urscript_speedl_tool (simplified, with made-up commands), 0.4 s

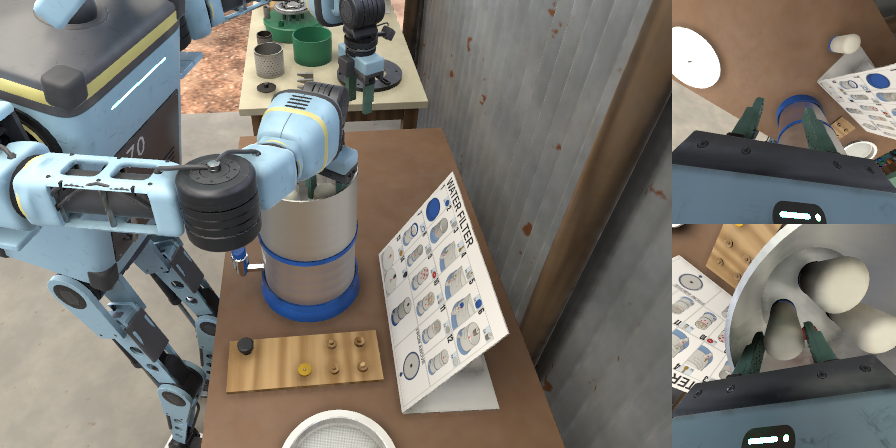R -26 658 757, -1 100 1, -85 -1 52, 54. L 47 600 1020, 0 100 0, 51 0 -86, 55. Base. Camera 962, -1 69 72, 100 1 0

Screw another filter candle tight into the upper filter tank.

right: speedl(in_tool([0.001, 0.000, 0.000, 0.00, 0.00, 0.00]), a=5)
right: rq_move(168)
left: speedl(in_tool([0.000, 0.000, 0.000, 0.00, 0.00, 0.00]), a=5)
left: rq_move(128)
set_base([0.000, 0.000, 0.000])
